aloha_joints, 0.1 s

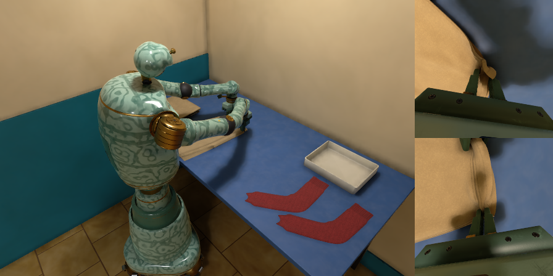R joints 75 -10 -77 37 83 -74 -34, 613 73 821, 23 22 -95, 95 17 27, 5. L joints 67 13 -46 43 87 -115 -19, 605 207 816, -11 -6 -99, 96 24 -12, 21. Torso joints 309. Base. Camera -166 -1036 1778, 35 72 -61, 89 -46 -4
[1.176, 0.224, -0.795, 0.750, 1.524, -2.013, -0.333, 0.19, 1.308, -0.171, -1.344, 0.651, 1.446, -1.299, -0.593, 0.05, 0.309, 0.000, 0.000, 0.000]

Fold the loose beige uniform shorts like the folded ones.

[1.176, 0.217, -0.793, 0.728, 1.531, -2.018, -0.341, 0.11, 1.309, -0.176, -1.343, 0.639, 1.446, -1.296, -0.600, 0.00, 0.308, 0.000, 0.000, 0.000]
